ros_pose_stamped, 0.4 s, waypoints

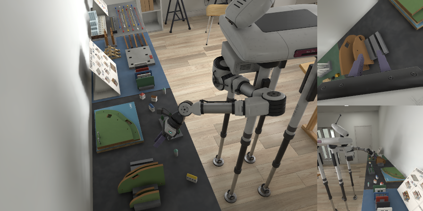R 648 299 180, 68 21 -71, -11 -92 -38, 35. Base. Camera 637 1021 1084, -2 -74 -68, -99 10 -8
pose: {position: {x: 0.6476, y: 0.2992, z: 0.1805}, orientation: {x: -0.915, y: 0.124, z: -0.348, w: 0.162}}
gripper: {position: 0.0347}
base: {forward: 0.0000, left: 0.0000, turn_left: 0.000}

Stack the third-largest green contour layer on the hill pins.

pose: {position: {x: 0.5939, y: 0.4168, z: 0.1879}, orientation: {x: -0.963, y: -0.025, z: -0.267, w: 0.012}}
base: {forward: -0.0001, left: 0.0000, turn_left: 0.000}
